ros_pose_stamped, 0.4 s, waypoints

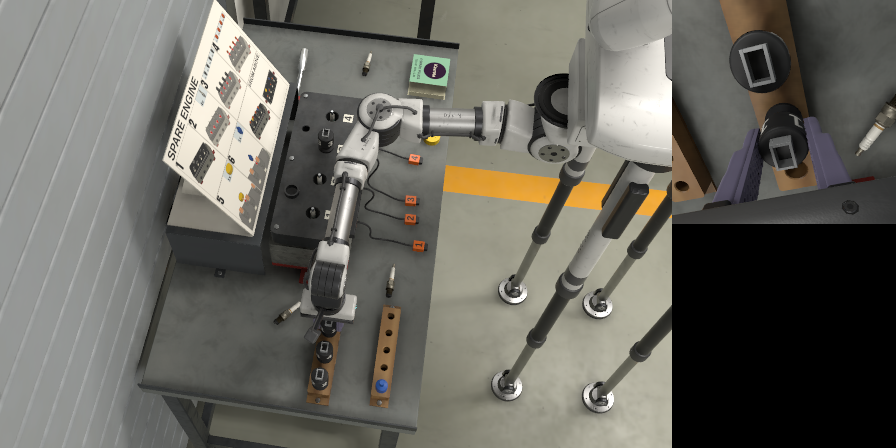R 650 378 63, 0 0 -100, 100 0 0, 35. Base. Camera 530 1017 1681, 8 -48 -87, -99 -16 0
pose: {position: {x: 0.6503, y: 0.3781, z: 0.0628}, orientation: {x: -0.707, y: -0.707, z: 0.000, w: 0.001}}
gripper: {position: 0.0347}
base: {forward: 0.0000, left: 0.0000, turn_left: 0.000}

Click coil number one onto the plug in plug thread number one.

pose: {position: {x: 0.6504, y: 0.3764, z: 0.1039}, orientation: {x: -0.707, y: -0.707, z: 0.000, w: 0.000}}
gripper: {position: 0.0000}
